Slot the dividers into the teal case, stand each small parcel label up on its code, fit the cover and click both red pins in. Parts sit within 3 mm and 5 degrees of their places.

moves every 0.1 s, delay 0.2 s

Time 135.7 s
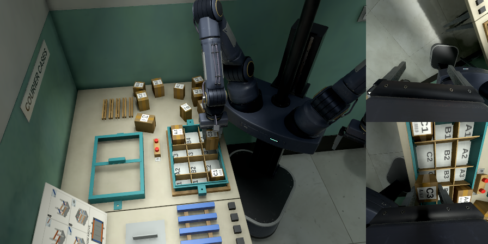C547 R527751459500600500401500489053e520636513 L639707403500600500416500555110e682635467

hold
R501509500
R501520500
R501529500
R501531501
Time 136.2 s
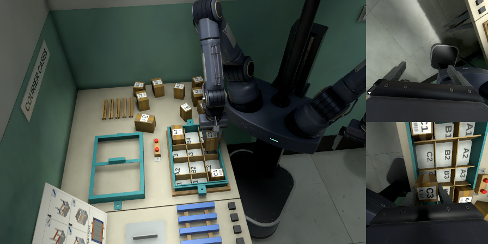C547 R527755459500600500401500489053e518637509 L639707403500600500416500555110e682635467

R501525501
R500515501500500501510
R500507501500500501505
hold
hold
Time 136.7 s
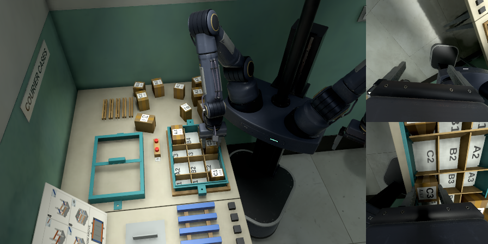C547 R527766459499600500401499489053e516641499 L639707403500600500416500555110e682635467

hold
hold
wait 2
R500490501
R500481502
R498472508500501500500
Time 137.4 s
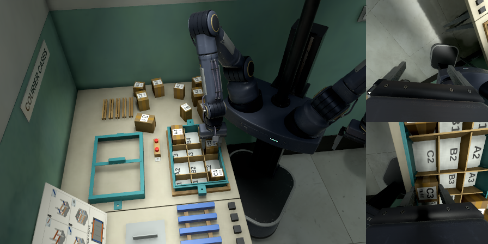C547 R527766459499600500401499489058e516641500 L639707403500600500416500555110e682635467

R494470518500502499500
R487478536500504499500
R481491552500505499520
R477497562500506500500
R477498564500507500500
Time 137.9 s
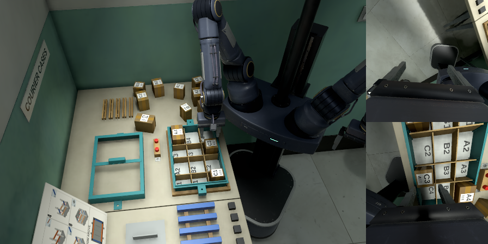C547 R523754470500600500400500493058e521634522 L639707403500600500416500555110e682635467

R478498565500508500500
R477498566500508500500
R476499565501508500500
R476499564501508500500
R476498564501508501500
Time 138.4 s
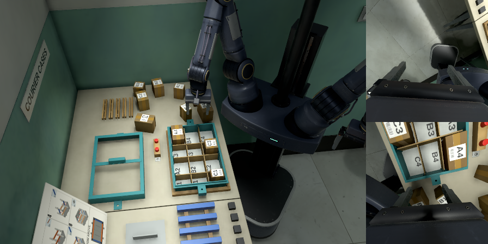C547 R511753504501600499400501506078e537630542 L639707403500600500416500555110e682635467

R476498565501507501500
R476498565501507500500
R476499566501507500500
R478502559501505500500
R481505550501503500500
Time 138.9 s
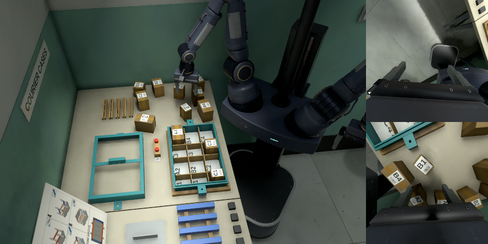C547 R499752537501600499402501520078e541629542 L639707403500600500416500555110e682635467

R487511533501502500500
R493515517
R497511505
R499504501501500501500
hold
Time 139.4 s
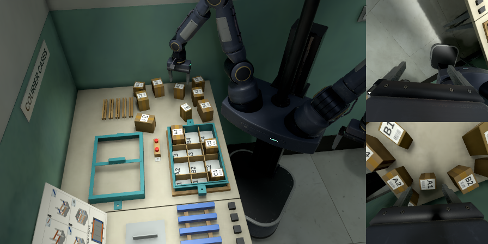C547 R492757556501600499403501525078e528632538 L639707403500600500416500555110e682635467

R501500500
hold
hold
hold
hold
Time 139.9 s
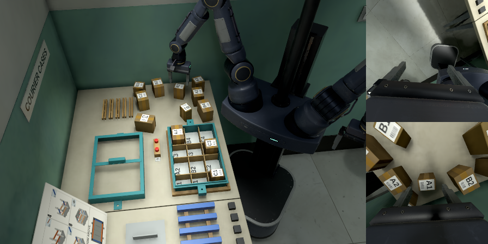C547 R492758556500600500403500525078e528632538 L639707403500600500416500555110e682635467

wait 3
R500510499
R501520499
R501524500
R501520500
R501512500
R501504500500499500500
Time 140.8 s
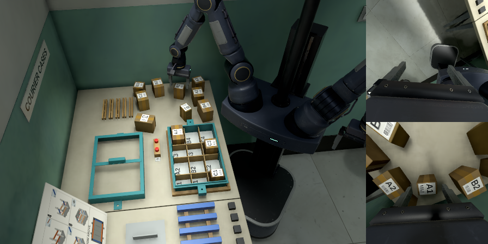C547 R492765555500600500403500525078e518637537 L639707403500600500416500555110e682635467

hold
R501499500500500500473
hold
hold
hold
hold
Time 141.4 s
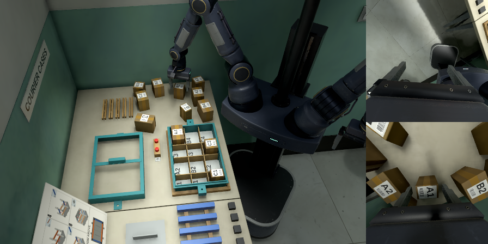C547 R492767555500600500403500524078e517637537 L639707403500600500416500555110e682635467

hold
hold
R500500500500500500496
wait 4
R500491500
R500480499
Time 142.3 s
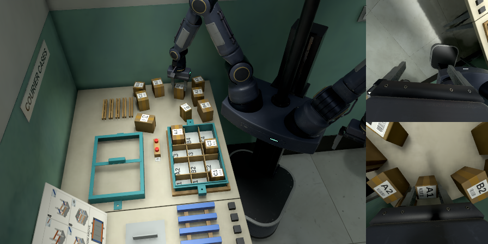C547 R492767555500600500403500524053e517637537 L639707403500600500416500555110e682635467

R500464494
R501452488
R502453472500499500500
R503464456500498500500
R502479443500496500500
